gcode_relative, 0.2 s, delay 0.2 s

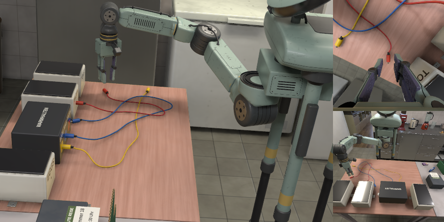R 744 -280 76, 0 0 -100, 84 54 0, 28. Base. Camera 554 1447 857, -2 -88 -47, -100 -2 8

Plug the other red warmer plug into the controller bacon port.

G91 G1 X0.0 Y-0.2 Z-8.1
